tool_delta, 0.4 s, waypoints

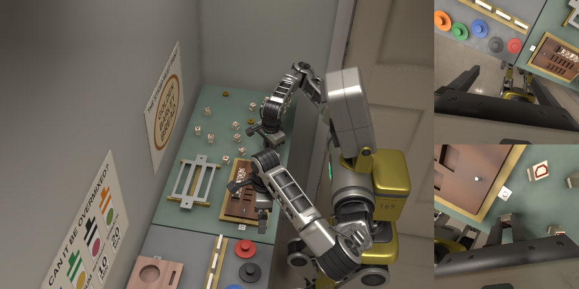R 173 1351 1289, 0 100 0, -57 0 82, 19. L 108 1139 848, 0 100 0, 4 0 100, 110. Base. Camera 1382, -1 71 70, 100 2 0

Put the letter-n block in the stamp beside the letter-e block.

R528487463501499490481 L500500500500500500500 B500500500
